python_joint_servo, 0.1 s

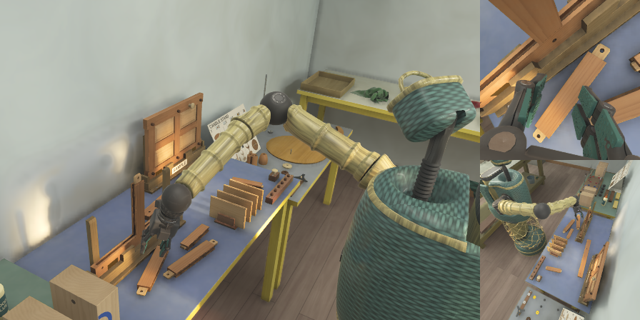R joints 110 9 65 97 85 66 144, 758 168 95, 37 0 -93, -76 -58 -30, 51. Torso joints 528. Base. Camera 88 1049 995, 36 -81 -46, -89 -45 8
arm.servo_j([1.925, 0.152, 1.143, 1.695, 1.484, 1.151, 2.522])
arm.gripper.move(0.051)
torso.move(0.528)
base.move(0.000, 0.000, 0.000)

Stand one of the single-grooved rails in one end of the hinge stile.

arm.servo_j([1.884, 0.152, 1.174, 1.628, 1.612, 1.185, 2.510])
